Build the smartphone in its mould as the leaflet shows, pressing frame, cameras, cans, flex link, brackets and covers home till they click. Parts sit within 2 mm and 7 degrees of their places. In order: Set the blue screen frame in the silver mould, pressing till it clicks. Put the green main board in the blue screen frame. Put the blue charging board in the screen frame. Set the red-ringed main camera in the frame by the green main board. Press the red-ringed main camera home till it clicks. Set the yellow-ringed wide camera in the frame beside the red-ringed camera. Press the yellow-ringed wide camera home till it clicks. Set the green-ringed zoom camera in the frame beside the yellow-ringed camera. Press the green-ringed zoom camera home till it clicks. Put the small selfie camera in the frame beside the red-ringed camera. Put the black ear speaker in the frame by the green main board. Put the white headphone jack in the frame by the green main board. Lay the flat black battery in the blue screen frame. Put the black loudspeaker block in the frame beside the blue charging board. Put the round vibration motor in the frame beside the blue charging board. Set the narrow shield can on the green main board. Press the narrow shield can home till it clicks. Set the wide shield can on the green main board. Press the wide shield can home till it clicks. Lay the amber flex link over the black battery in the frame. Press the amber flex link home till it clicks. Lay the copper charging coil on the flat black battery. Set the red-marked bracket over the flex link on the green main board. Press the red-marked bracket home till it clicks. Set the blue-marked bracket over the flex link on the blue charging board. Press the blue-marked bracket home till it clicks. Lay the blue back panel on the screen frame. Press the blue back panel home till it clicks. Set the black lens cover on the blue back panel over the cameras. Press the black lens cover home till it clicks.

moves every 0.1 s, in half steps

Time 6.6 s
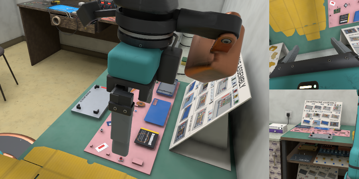C533 R506555308500600500531500595110

R499498502
R498500509
R496504523
R495510549500498500500
R494518577
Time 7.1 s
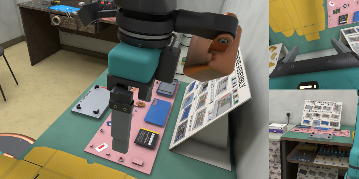C533 R506556311500600500531500595110

R494526605500496500500
R494534629500494500500
R491538645
R490542655500494500500
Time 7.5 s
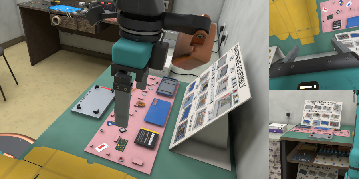C533 R506560326500600500529500596110

R489544660501494498500
R491544661501494498500
R491544661501494498500
R491544661501494498500
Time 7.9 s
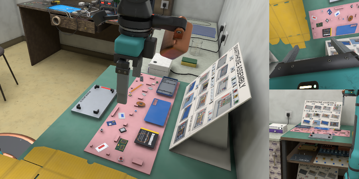C533 R504568353500600499525501597110

R489544660501494498500
R489544660501494498500
R489544660502494501500
R491544661502494501500
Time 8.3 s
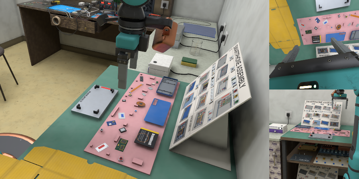C533 R503576378500600499522501598110

R491542661503494500500
R490544658503494500500
R490540650501494498500
R492536635
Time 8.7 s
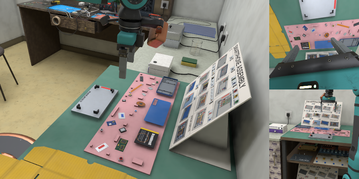C533 R502582403500600499518501598110

R493530610501496498500
R495522583
R495512551503498500500
R498504527
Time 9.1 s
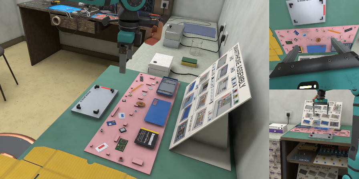C533 R501587417500600499517501599110

hold
R499498502
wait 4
R497496497
R495494496
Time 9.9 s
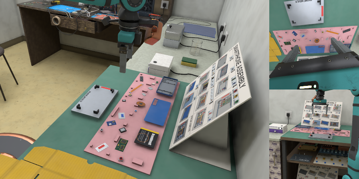C533 R501587420500600500516500599110

hold
hold
hold
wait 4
R503504508500510500480
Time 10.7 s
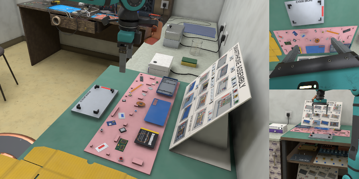C533 R501587419500600500517500599110

R513512519500524500500
R529526540500546500500
R543536558500568500500
R554548573500586500500
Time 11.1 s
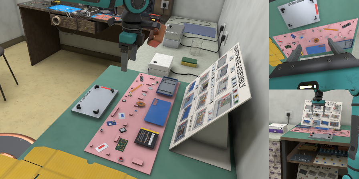C533 R504590424500600500535500594090

R560554581500596500500
R570558581500600500500
R577560579500602500500
R593566572500600500500
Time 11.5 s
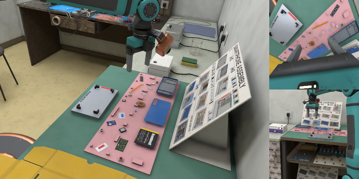C533 R513598435500600500573500568090

R607570566501598498500
R618574559501596498500
R625574555501596498500
R623572550500592500500
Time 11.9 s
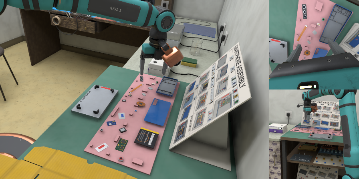C533 R533611447500600500599500515090

R616568547500586500500
R594556538500568500500
R569540528501550498500
R538522517501530498500
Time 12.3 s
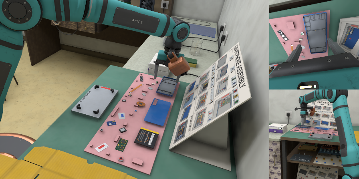C533 R548620453499600500597501477090

R518508507
hold
hold
hold
hold
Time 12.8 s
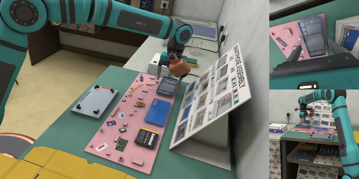C533 R552622455500600500595500468090

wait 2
R497504497498500499490
R497514497
R497524497
R497530497
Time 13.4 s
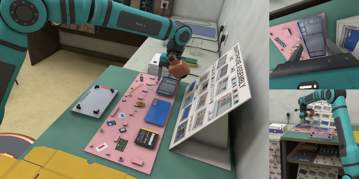C533 R551624455500600500595500468080

R497526497
R497518497
hold
hold
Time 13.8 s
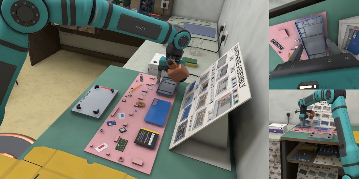C533 R551628454500600500595500468080

R498498499
hold
hold
R498496499500502500488
hold
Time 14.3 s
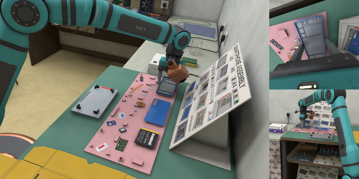C533 R551628454500600499595500468074

hold
hold
R497496497500500500493
R497496497500500500504
hold
R497496500
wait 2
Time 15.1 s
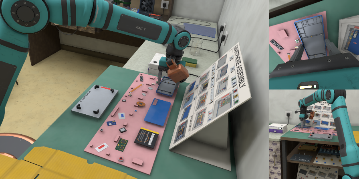C533 R551628454500600499594500467074

hold
hold
R497488497
R491480495
R472470486
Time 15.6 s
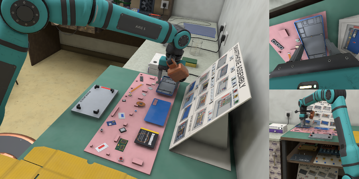C533 R551627454500600499594500467074

R447466476501498498500
R413470460
R384478448
R363486438500498500500
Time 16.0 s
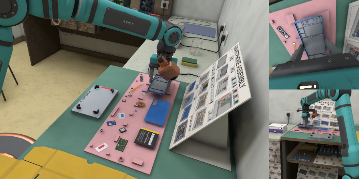C533 R541624449501600500595499468074

R352492433
R349494430499496502500
R349494430
R349494430
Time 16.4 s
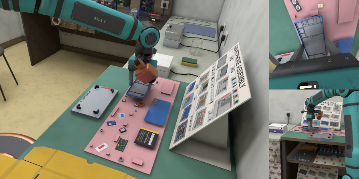C533 R515623437501600500595499469074

R349494430499498502500
R353494434
R363494438500496500500
R388496449
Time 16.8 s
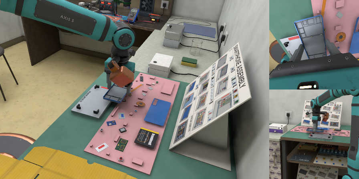C533 R493622427501600500596499471074

R416496462
R450498478
R475496489
hold
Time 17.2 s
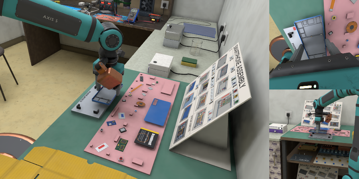C533 R485622424501600500596499471074

R497496497
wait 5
R487498494
R474500488
R453502478
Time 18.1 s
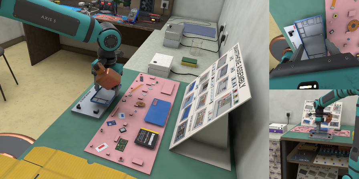C533 R483623423500600500596500471074

R440504472
R443506474
R454508479
R474510488
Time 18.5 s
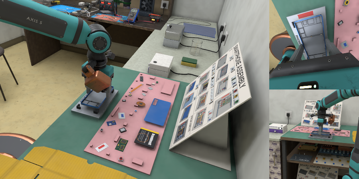C533 R475624419501600500596499471074

R487512494
R494510498
R498508499
R498504499
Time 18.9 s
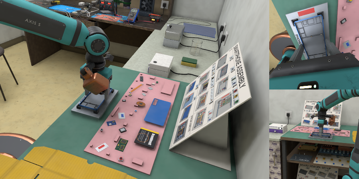C533 R474626418501600500596499471074

hold
R498502499500500503500
hold
hold
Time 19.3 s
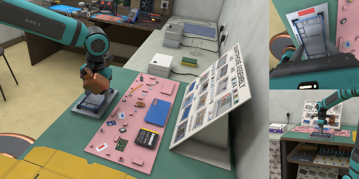C533 R474625418500600500596500471074

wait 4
R497502500
hold
hold
R497502500
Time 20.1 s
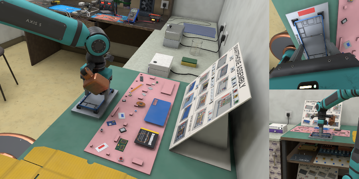C533 R474626418499600499596500471074

hold
hold
hold
R497500500
R497502500
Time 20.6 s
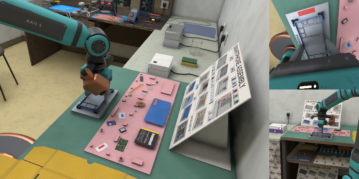C533 R473626418499600500596500471074

R497504500
R498504499
hold
hold
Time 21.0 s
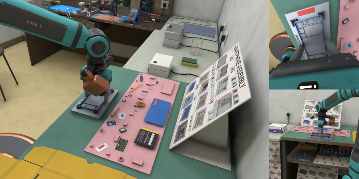C533 R473627418499600500596500471074

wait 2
R497504500
R497510500
R497520500
R497528497
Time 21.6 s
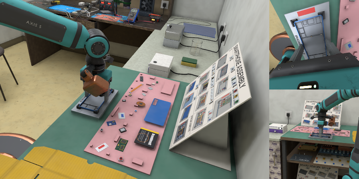C533 R473628419500600500596500471074

R498536499
R498540499
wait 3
R497526500
R497518500
R497508500
R497498500
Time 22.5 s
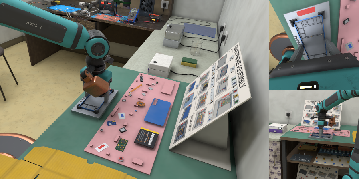C533 R473628418500600500596500471074

hold
R497496500500498500510
R497496500500498500506
hold
hold
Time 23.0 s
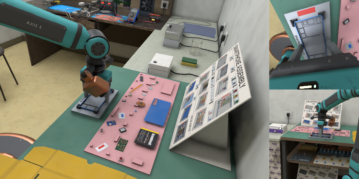C533 R473628419500600500596500472080

hold
R498492499
R498488499
R498482499
R498480499
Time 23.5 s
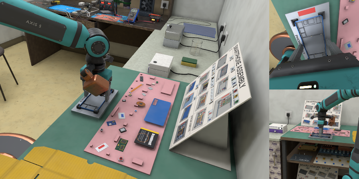C533 R473627419500600500596500472080

hold
R498490499
hold
hold
R500492494500494500500
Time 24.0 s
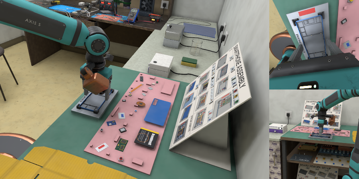C533 R473625418500600500596500472080

R503490487500482500500
R511486472500460500500
R518488458500436500463
R524490444500414500500
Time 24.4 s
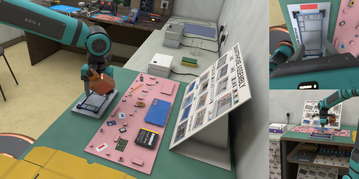C533 R475624415500600500599500488067

R528494434500400500500
R532496430500394500500
R531498427500390500500
R534498427498390499500
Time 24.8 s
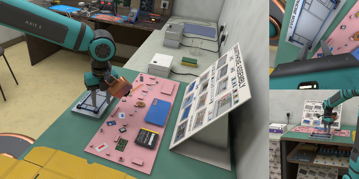C533 R480623405499600500591501542043

R531498427500388497500
R533498428501388498500
R531496427500388500500
R533498425500388500500
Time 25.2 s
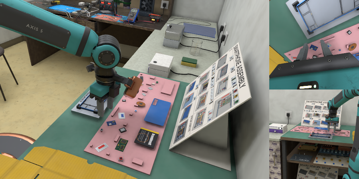C533 R486623392499600500544500590043

R533498425498388499500
R531498427500388500500
R533496428500388500500
R533496428500388500500
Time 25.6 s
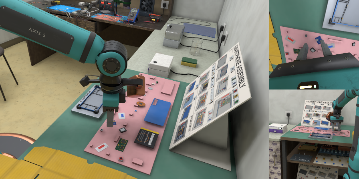C533 R492623381499600500485500599043

R533498425500388500500
R533498425500388500500
R534498427500388500500
R532498430500392500500
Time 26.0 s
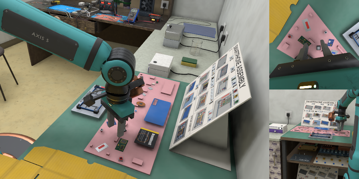C533 R496623371499600500437500578043

R528498434500398500500
R523498446500416500500
R518498458500436500500
R510498477498462499500
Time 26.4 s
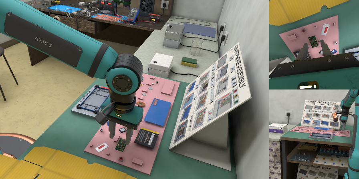C533 R501623361499600500406499535043

hold
R501496496
R498496499500498500500
hold
hold
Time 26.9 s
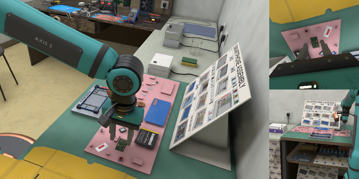C533 R501623360500600500405500530043

hold
hold
hold
R499498502
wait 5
R499508502500500500490
R499520502
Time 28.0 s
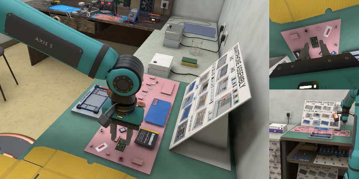C533 R501623360500600500405500530037

R499534502
R499542502500502500500
R499538502
R499528502
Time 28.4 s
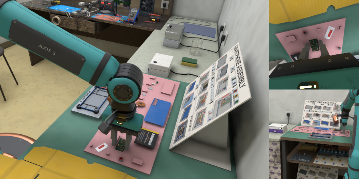C533 R502629360499600500405499531033

hold
hold
hold
R497502500500500500492
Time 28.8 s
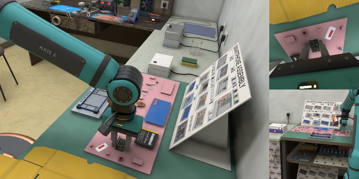C533 R502631361500600500405500531031

hold
hold
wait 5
R497490500
R497476503500498500500
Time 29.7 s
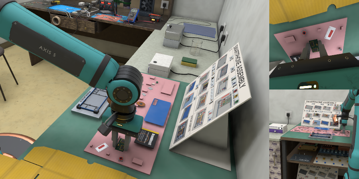C533 R502631361500600500405500531027

R493460515500490500500
R487452536500476500500
R476458571500452500500
R467470606500428500500
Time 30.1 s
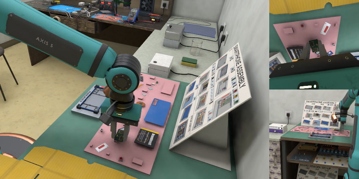C533 R500625365500600500402500521027

R458482635500408500500
R453490652500396500500
R449496660502392501500
R448498664502388501500
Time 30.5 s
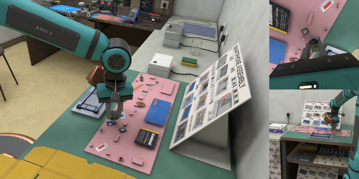C533 R494623387500600499405500470027

R448498664502388501500
R448500664502388501500
R451502655502394501500
R454504642502404501500
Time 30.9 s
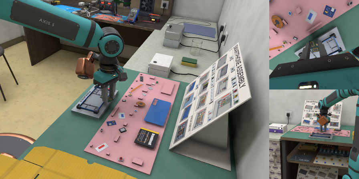C533 R485623415500600499444499417027

R464506609502424501500
R474508576503448500500
R485506542503470500500
hold
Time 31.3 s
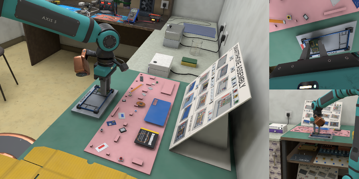C533 R481625427500600499470500405027

hold
hold
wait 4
R498502499
R496506499
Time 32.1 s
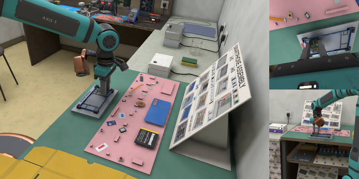C533 R481625428500600500471500404027

R496510499
R496510499
hold
hold
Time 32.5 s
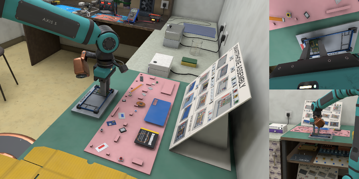C533 R481627428500600500471500404027

hold
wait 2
R498498499500502500504
hold
hold
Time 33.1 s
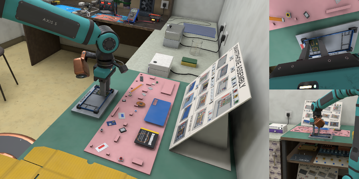C533 R481627428500600500470500404031

R498498499500500500500
R498496499
R498494499
R498490499
R497488500
